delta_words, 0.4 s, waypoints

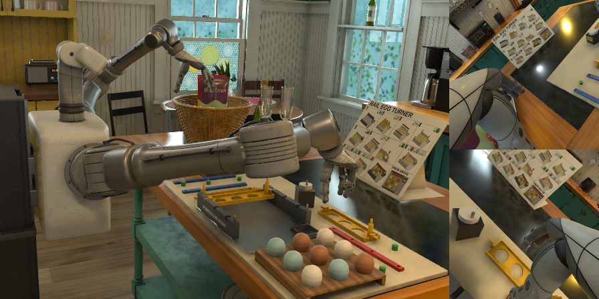R 323 460 1248, -1 100 0, 76 1 65, 68, tips 12 9 134, 26 93 135, 7 93 136, -11 44 71. L -102 265 1752, 0 100 0, -99 0 -12, 104, tips 9 10 133, 25 -112 135, 6 -113 135, -11 -113 131. Base. Camera 561, 1 27 96, 100 -4 0

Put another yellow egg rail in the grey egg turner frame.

R right 46 down 16 near 15 cw 14 tipright 1 open 1t500500500i500500500m500500500r500500500 L right 0 B500500500
